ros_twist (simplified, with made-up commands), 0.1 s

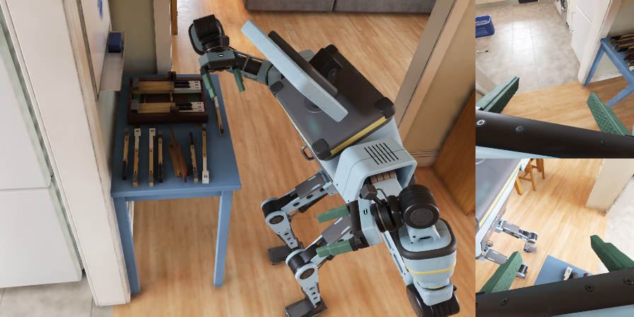R 374 -164 357, -13 73 -67, 92 34 20, 110. L 345 413 352, 76 -31 -57, -51 -83 -23, 110. Base. Camera 774 853 1095, -30 -66 -68, -94 34 8

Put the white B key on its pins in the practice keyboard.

right_twist: {linear: {x: 0.000, y: 0.000, z: 0.000}, angular: {x: 0.00, y: 0.00, z: 0.00}}
right_gripper: {position: 0.110}
left_twist: {linear: {x: 0.000, y: 0.000, z: 0.000}, angular: {x: 0.00, y: 0.00, z: 0.00}}
left_gripper: {position: 0.110}
cmd_vel: {linear: {x: 0.062, y: 0.123}, angular: {z: 0.13}}
